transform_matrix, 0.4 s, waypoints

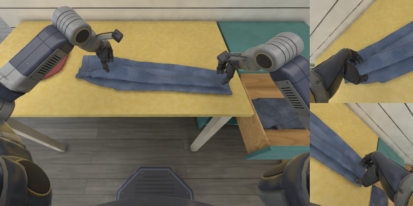R 490 -268 890, 1 0 -100, 100 -1 1, 42, tips 15 19 124, 21 75 126, 4 75 126, -13 75 122, -28 78 109. L 551 192 897, -7 0 -100, -100 0 7, 47, tips 14 -16 124, 21 -78 126, 4 -78 125, -13 -79 122, -28 -81 109. Base. Head 0 58. Camera 102 0 1313, 53 0 -85, 0 -100 0
right matrix: 0.008 1.000 0.008 0.490 1.000 -0.008 0.000 -0.268 0.000 0.008 -1.000 0.890; gripper: 0.042; thumb: 0.015 0.019 0.124; index: 0.021 0.075 0.126; middle: 0.004 0.075 0.126; ring: -0.013 0.075 0.122; little: -0.028 0.078 0.109
left matrix: -0.003 -0.997 -0.072 0.551 -1.000 0.002 0.003 0.192 -0.003 0.072 -0.997 0.897; gripper: 0.047; thumb: 0.014 -0.016 0.124; index: 0.021 -0.078 0.126; middle: 0.004 -0.078 0.125; ring: -0.013 -0.079 0.122; little: -0.028 -0.081 0.109
base: 0.000 0.000 0.000
head: 0.000 1.012

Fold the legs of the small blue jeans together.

right matrix: 0.009 1.000 -0.004 0.511 1.000 -0.009 0.000 -0.258 0.000 -0.004 -1.000 0.878; gripper: 0.044; thumb: 0.015 0.017 0.124; index: 0.021 0.076 0.126; middle: 0.004 0.077 0.126; ring: -0.013 0.077 0.122; little: -0.028 0.079 0.109
left matrix: -0.004 -0.991 -0.136 0.574 -1.000 0.003 0.005 0.148 -0.005 0.136 -0.991 0.890; gripper: 0.050; thumb: 0.015 -0.014 0.124; index: 0.021 -0.079 0.126; middle: 0.004 -0.079 0.125; ring: -0.013 -0.081 0.122; little: -0.028 -0.082 0.109
head: -0.002 1.011
